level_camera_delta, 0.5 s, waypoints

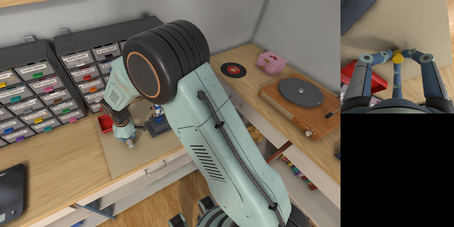R -187 658 365, -1 100 0, -57 0 -82, 24, tips 0 -20 146, 18 10 146, -17 9 146. Base. Head -28 52. Camera 693, 0 78 62, 100 0 0

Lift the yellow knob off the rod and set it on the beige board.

R500508500500500500485t500509496i491493495m509494496 B500500500
